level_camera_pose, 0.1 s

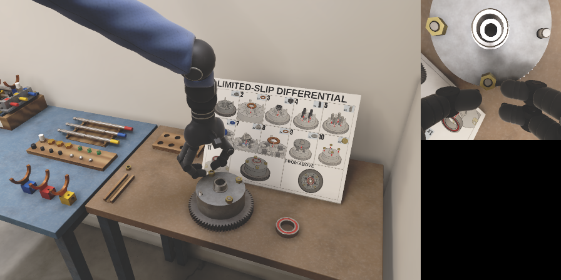R -45 644 778, 0 100 1, -92 1 -39, 20, tips 0 -22 159, 15 20 160, -15 20 160. Base. Camera 1524, -3 57 82, 100 6 0
R489661444500600501408501461020t500500500i500500500m500500500 B500500500

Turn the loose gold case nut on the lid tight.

R489661443
